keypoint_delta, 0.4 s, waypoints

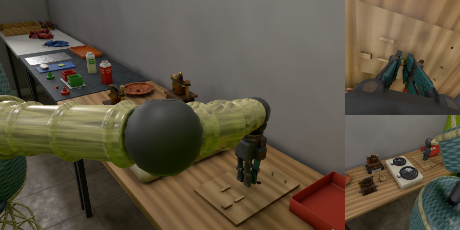R 231 604 778, 1 100 1, 83 -1 55, 13. Base. Camera 667, 0 44 90, 100 1 0

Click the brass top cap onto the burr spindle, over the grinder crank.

R411417603511500507489500492 B500500500
